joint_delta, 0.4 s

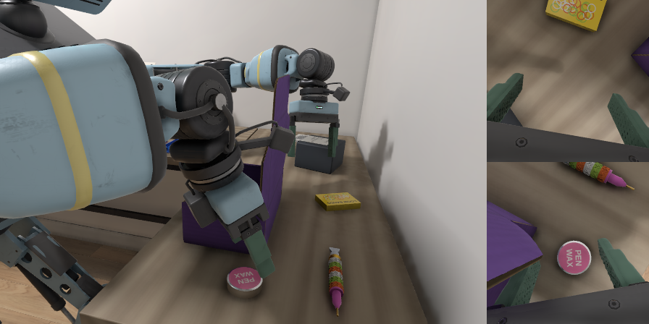R joints 125 37 -87 105 81 -73 29, 572 -105 857, 29 25 -92, 64 -77 0, 70. L joints 126 44 -82 73 98 -89 -28, 637 290 884, 7 -24 -97, -85 -52 7, 102. Torso joints 293. Base. Camera 640 -446 1096, -22 92 -32, 97 24 4

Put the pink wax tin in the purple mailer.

R500501500501500500502500 L496354494352472542443500 B500500500
